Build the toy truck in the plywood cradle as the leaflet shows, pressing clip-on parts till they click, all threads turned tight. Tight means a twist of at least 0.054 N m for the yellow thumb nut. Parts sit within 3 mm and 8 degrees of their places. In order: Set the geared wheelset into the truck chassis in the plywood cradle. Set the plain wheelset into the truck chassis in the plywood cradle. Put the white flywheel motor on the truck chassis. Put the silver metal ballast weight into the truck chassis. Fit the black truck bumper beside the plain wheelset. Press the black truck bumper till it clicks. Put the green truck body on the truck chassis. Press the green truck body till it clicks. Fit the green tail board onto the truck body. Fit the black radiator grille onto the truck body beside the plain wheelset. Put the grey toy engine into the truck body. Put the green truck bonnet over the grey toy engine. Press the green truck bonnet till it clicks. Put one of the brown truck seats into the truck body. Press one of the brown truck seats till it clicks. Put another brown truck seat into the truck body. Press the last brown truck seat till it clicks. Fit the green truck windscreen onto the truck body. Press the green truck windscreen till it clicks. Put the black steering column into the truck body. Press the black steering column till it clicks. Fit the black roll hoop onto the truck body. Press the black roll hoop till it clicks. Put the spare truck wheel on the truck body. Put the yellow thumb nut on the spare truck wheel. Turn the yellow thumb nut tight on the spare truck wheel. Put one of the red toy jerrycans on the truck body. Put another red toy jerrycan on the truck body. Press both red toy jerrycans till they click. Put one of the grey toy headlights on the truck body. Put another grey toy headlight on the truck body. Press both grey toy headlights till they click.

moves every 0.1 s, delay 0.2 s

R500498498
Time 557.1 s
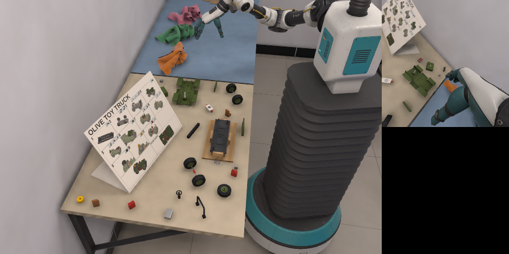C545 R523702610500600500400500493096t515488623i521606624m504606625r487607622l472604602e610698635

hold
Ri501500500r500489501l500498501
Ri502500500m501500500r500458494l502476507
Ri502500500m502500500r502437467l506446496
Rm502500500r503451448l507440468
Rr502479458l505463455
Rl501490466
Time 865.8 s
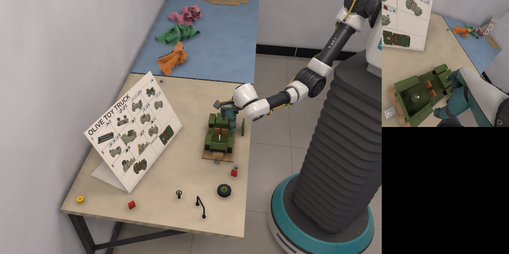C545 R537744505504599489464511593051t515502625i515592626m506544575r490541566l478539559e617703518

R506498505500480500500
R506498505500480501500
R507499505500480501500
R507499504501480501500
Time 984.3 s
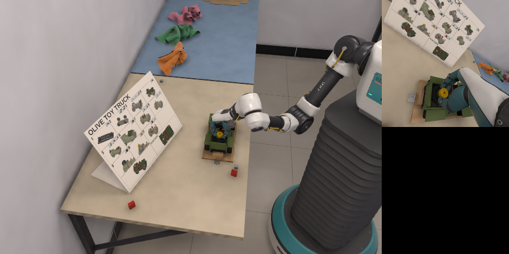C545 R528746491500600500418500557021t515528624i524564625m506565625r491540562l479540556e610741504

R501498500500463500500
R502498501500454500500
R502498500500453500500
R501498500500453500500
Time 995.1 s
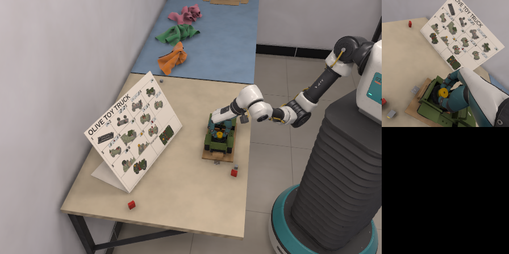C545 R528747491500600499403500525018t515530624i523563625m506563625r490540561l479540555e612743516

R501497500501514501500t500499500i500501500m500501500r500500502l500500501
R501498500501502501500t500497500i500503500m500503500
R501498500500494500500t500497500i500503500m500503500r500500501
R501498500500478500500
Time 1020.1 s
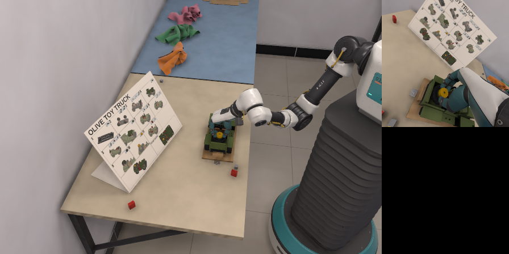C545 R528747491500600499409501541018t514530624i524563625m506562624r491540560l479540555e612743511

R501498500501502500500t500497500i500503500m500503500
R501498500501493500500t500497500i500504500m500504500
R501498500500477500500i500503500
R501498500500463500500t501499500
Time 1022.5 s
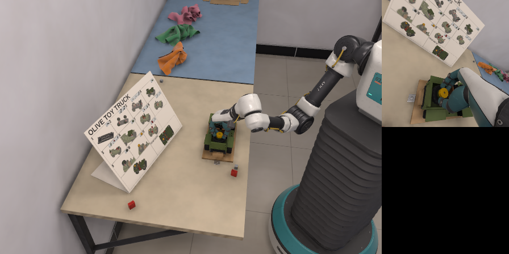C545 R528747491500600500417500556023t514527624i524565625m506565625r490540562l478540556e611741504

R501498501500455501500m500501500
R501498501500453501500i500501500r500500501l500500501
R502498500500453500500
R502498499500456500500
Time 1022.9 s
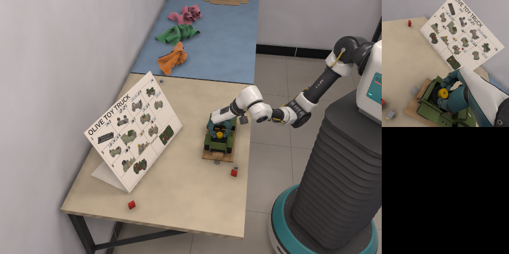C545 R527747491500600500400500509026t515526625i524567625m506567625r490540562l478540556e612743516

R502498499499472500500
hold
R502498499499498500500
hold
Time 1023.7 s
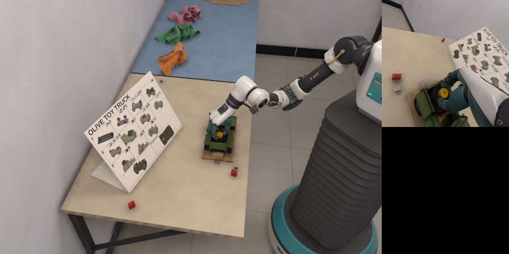C545 R528747491500600500408500460026t515526625i524567625m506567625r490540563l478540557e608739538

R501498499500503500500t500502499i500501500m500499500
R501498499500515500500t501510497i500498499m500497499r500500499l500500499
R501498499500531500500t501518494i499494498m500494497r500500497l500500497
R501498499500542500500t502522493i499491498m499491496l501500497
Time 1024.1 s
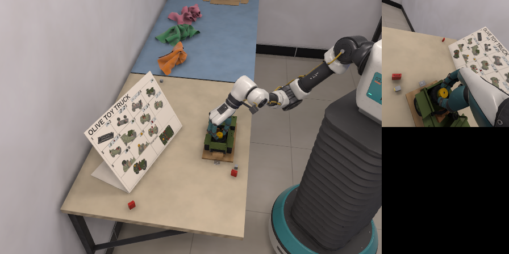C545 R528747491500600500406500466021t515528625i524565625m506564625r490540566l479539560e608740536

R501498499500547500500r500500497
R500498499501547500500t502520494r500500497l501501497
R500498499501547500500
R501498499501536500500t501510498i499496499m500496499r500500499l500500499
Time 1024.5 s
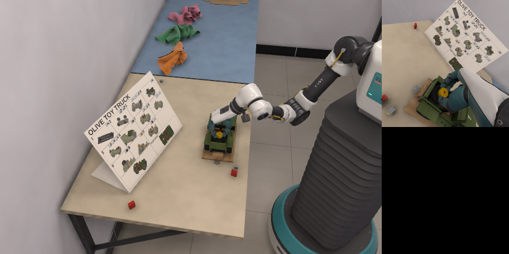C545 R528747491500600499402500519018t515530624i524563625m506563625r490540562l479539557e611743519

R501498500501522500500t501500500i500501500m501500500r500500502l500500502
R501498500501508500500t500498500i500502500m500502500
R501498500501498500500t500497500i500504500m500504500l500500501
R501498500500485500500
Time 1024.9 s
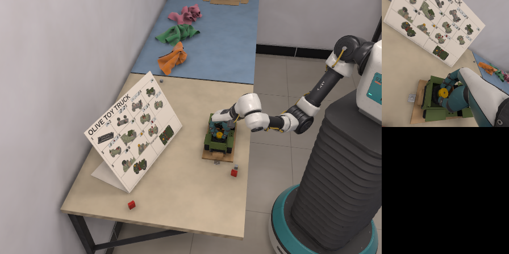C545 R527747491500600500418500558022t514528625i524564625m506564625r490540562l479540556e610741504

R501498500500470500500
R501498500500458501500l501499500
R502498500500454501500r500500501l500500501
R502498500499453500500l500500501
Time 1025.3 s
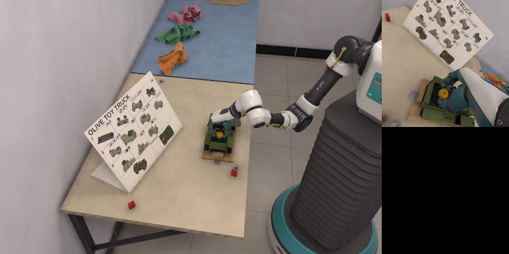C545 R527747491500600500406500533026t514526625i524567625m506568625r490540563l479540556e611742509

R501498500499453500500
R502498500499463500500t500506500i500496500m501495500r500500503l500500502
R502498500499478500500t500502500
R502497499499493500500i500496500m500495500
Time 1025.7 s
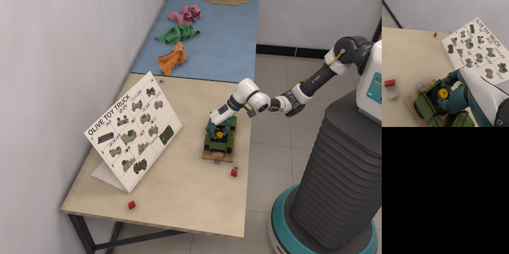C545 R527747491500600501405500469027t515526625i524567625m506567625r490540564l478539558e609741531

R501498498500503500500t501505499i499499500m500499500
R501498499500515500500t501514496i499496499m500497498r500501498l501500499
R501498499500531500500t502521493i499493497m500493496r500500497l501500497
R501498499500543500500t503522493i499492497m499492496r500500497
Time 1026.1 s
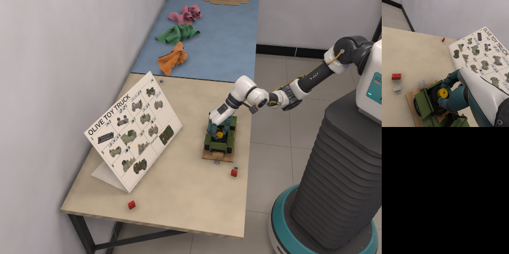C545 R528747491500600500406500466020t514528625i523564625m506563625r490540566l479539559e608740536

R501498498500547500500i499491498r500500497l501500497
R501498499501547500500i498491498r500500497
R500498499501546500500m500492497r500500497l500500498
R501497499501537500500t502510498i499496499m500496499r500500499l500500499
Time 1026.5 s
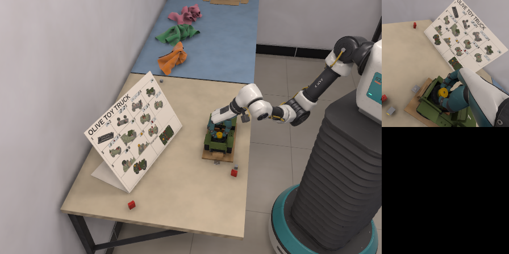C545 R528747491501600499404501526018t514530624i524564625m505563624r490540562l479539555e612743513

R501497499501521501500t500500499i501500500m501500500r500500502l500500501
Rt500498500i501502500m500502500r500500502
R501498500500499500500t500497500i500503500m500503500
R501498500500486500500
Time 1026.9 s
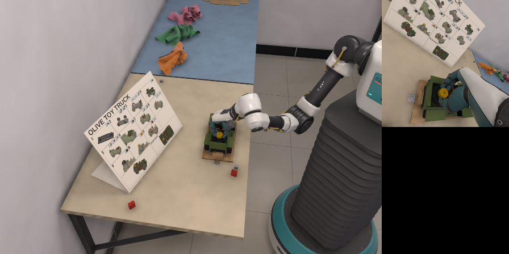C545 R528747491500600500418500557021t513528624i524564625m506564625r491540562l479539555e610741504

R501498500500469500500
R501498500500458500500t501499500r500500501l500500501
R501498501500454500500i500501500m500501500r500500502l500500502
R501498500500452500500
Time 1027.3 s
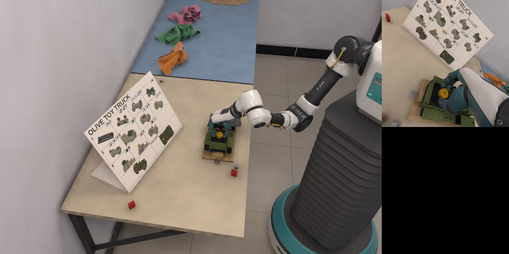C545 R527747491500600500403500525026t514526624i524567625m506567625r491540563l479539556e611743513

R502498500499453500500r500500502l500500502
R502498499499463500500t501505500i500495500m501496500r499500502l500500502
R502498500499479500500
R502498499499494500500t501502500i500495500m500495500
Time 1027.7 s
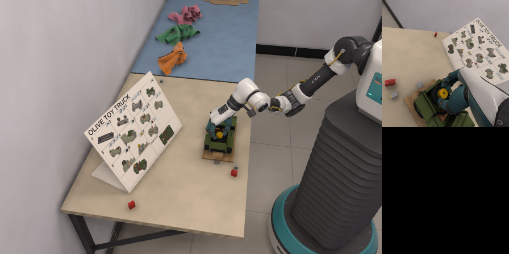C545 R527747491500600501405501469027t514526624i524568625m506567625r491540565l479539558e609741531

R501498499499503500500t501504499i500499500m500499500
R501498499500515500500t501512497i499495498m499496498r500501498l500500498
R501498499500531500500t502520494i498492497m500493497r500500497
R501498499500542500500t502520494i498491497m500493497l501500497
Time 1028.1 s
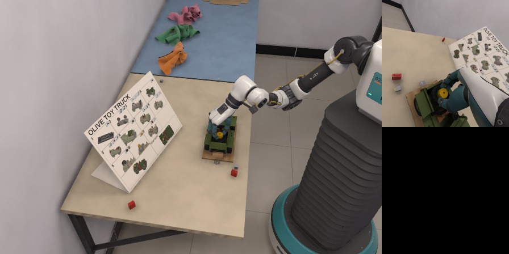C545 R528747491500600500406500466020t515528624i524563626m506563625r490540565l478539559e608740536

R501498499500547501500t503520494i499490497m500492497r500500497
R501498499501548501500r500500497l501501498
R501498499501546500500r500500497l501501498
R500498499501537500500t502510498i499496499m500496499r500500499l500500499
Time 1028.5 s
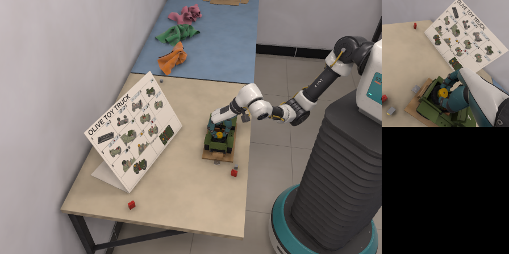C545 R528747491500600499403500526018t514530624i524562625m506563625r490540562l479540556e612743513

R500498500501522500500t501500500i499500500m500499500r500500502l500499501
R501498500501508500500t501498500i499503500m500502500r500500502
R501498500500499500500t501497500i500504500m500504500
R501498500500486500500
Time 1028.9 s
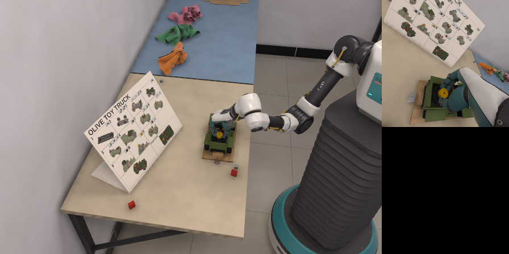C545 R527747491500600500418500557020t513528625i524563625m507563625r490540562l479540555e610741504

R501498500500469500500i500502500
R502498500500458500500i500501500r500500501l500500501
R502498500500453501500i500501500l500500502
R501498500500452501500t501500500m500501500r500500502
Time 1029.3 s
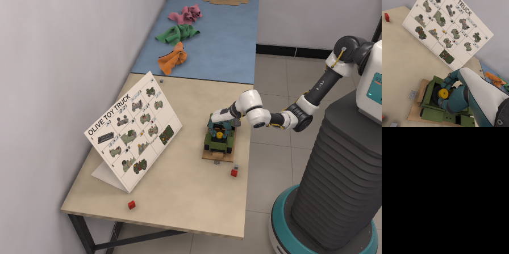C545 R527747491501600500406501533026t514526624i524567625m507567625r490540562l479539556e611742509

R501498500499454500500i500501500l500500502
R502497500499463500500r500500502
R502497499499480500500
Rl501500501
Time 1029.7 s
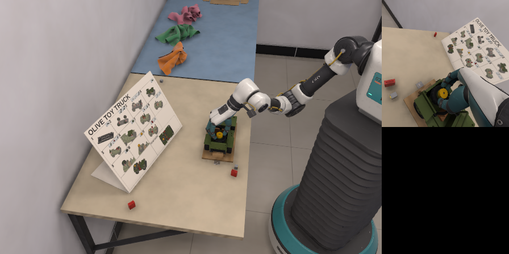C545 R527747492500600501406500465027t515526624i524568625m507568625r490540565l478539559e608740536

hold
hold
R501499500500500500500t500505500i500496500m500495500
R501500501500499500500
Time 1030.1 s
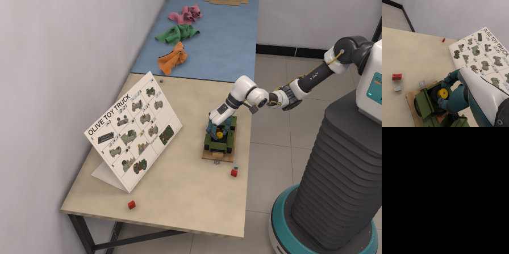C545 R528747491500600500408500460027t515526624i524568625m507568625r490540566l479539559e607739538

R501499501500502500500t500502500i500496500m500495500
R501498500500508500500t500504499i500499500m500499500
R501498499500523500500t501511497i499496499m499496498r500501498l500500499
R501499499500537500500t502518495i499493498m499493497r500500497l500500497
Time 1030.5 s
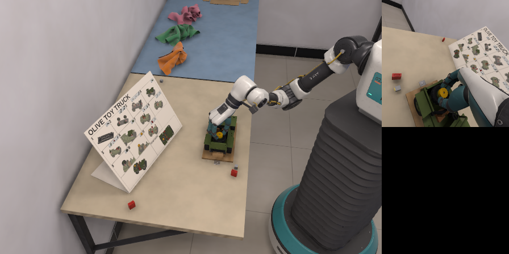C545 R528747491500600500407500464021t515528625i524564625m507564626r490540566l479539559e608740537

R501499499500546500500t502520493i499492497m500492496r500500497
R501498499501547500500t502520493i499491497m500492497r500500497l501500497
R501498499501547500500r500500497
R501498499501543500500t502515496i499493498m500494498r500500498
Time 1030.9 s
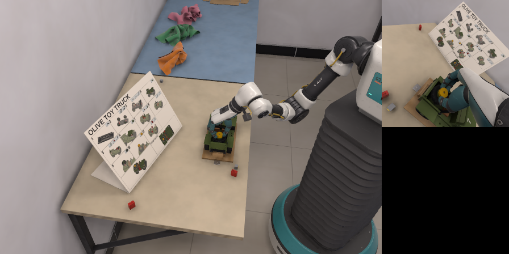C545 R528747492501600499401501511018t515530624i524563625m506562624r490540563l479539557e611743522

R501498499501530500500t501505499i499498499m500498499r500500501l500500501
R500498499501514500500t500499500i500501500m500501500
R501498500501502500500t501497500i500503500m500503500
R501498500500493500500i500503500
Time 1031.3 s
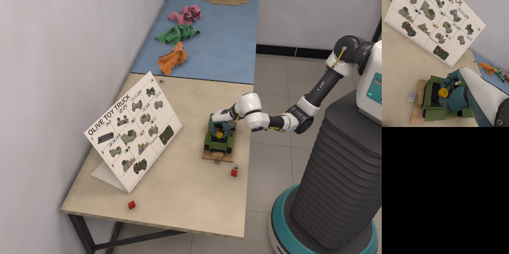C545 R528747491500600499418501557019t514529624i524564625m506563625r490540562l479539556e611741505

R501498500500477500500
R501498500500463500500
R502498500500455501500t500499500m500501500r500500501
R502498500500453501500
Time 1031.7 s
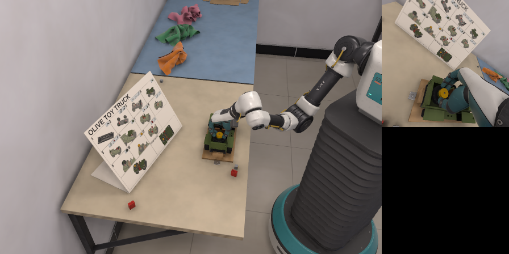C545 R527747491501600500406501534025t515527624i524567625m506566625r490540562l479539556e611742511

R501498500500453500500
R501498500499456500500t500505500i500497500m500496500r500500503l500500503
R502497499499470500500
R502498499499486500500t500499500m500496500
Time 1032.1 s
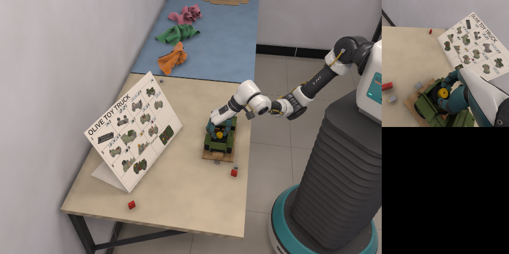C545 R527747491500600501404501471024t515527624i524566625m506566625r490540564l479539557e609741533

R502498499499499500500t500501499i500501500m500501500
R501498499499508500500t501509498i499498500m500497499r500501499l500500499
R501498499500523500500t502517496i499494499m500494498r500500497l500500497
R501498499500537500500t502520494i499492498m500491496l501500497
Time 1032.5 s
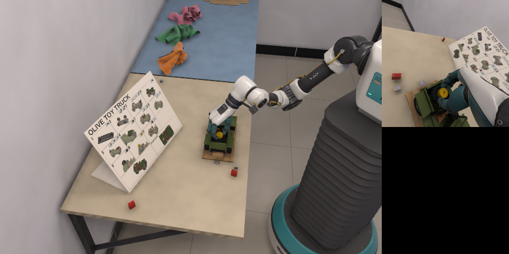C545 R528747491500600500407500464021t515528624i524565625m506564625r490540566l479539559e608740537

R501498499500546500500r500500497
R500498499501548500500t502519494i499492497m499490496r500500497l501501498
R500498499501546500500l500500498
R501498499501543500500t502515496i499494499m500493498
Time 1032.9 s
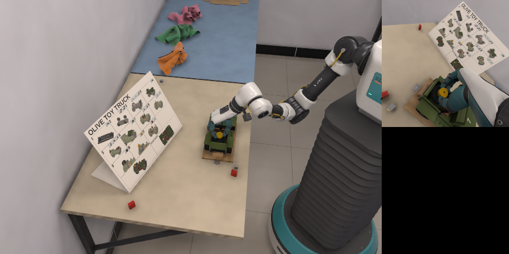C545 R528747491501600499401501512018t515530624i524564625m507563625r491540562l479539556e611743521

R501498499501530501500t501505499i499498500m501498499r500500501l500500501
R501498499501515501500t500499500i500501500m501501500
R501498500500502500500t500497500i500503500m500503500
R501498500500493500500i500503500
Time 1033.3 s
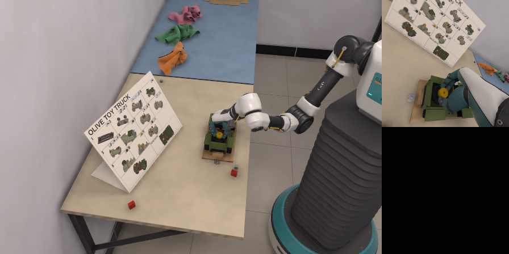C545 R528747491500600500418500557020t514529624i524564625m507563625r491540561l479540555e611741505

R501498500500478500500
R501498500500463500500
R501498501500454500500m500501500r500500501l500499501
R501498500500452501500t500499500m500502500r500500502l500500502
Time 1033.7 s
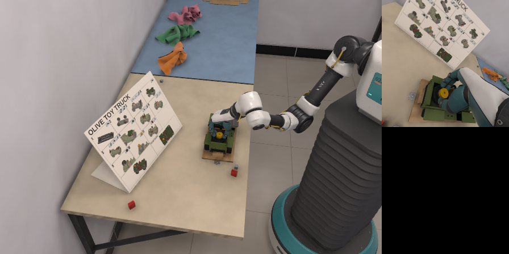C545 R527747491500600500409501541025t514527624i524567625m507566625r491540562l479540556e611742507

R502498500500454501500l500500502
R502498499500457500500
R502498499499472500500
R502498499499488500500i500501500r500500501
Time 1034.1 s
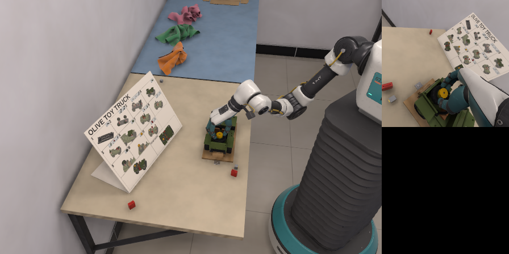C545 R528747491500600501402500478026t515526624i524567625m507568625r491540564l479540558e610742527

R502498499l500499501
hold
Rr499500501
R500498500500499500500t501505500i500496500m500495500r499500501l500500501
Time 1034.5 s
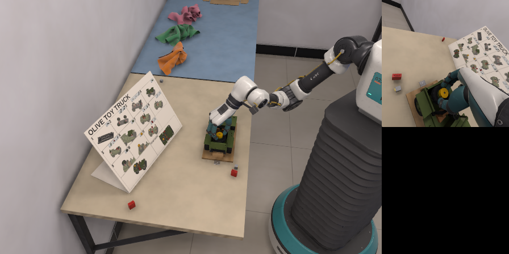C545 R528747491500600500408500461027t514526624i524568625m507568625r491540565l479539559e608739537

R500498500500498500500
Rt500504500i500496500m500495500
R501498500500502500500t500503499i499500500m500499500
R501498500500513500500t501511497i499497499m499496498r500501499l501501498
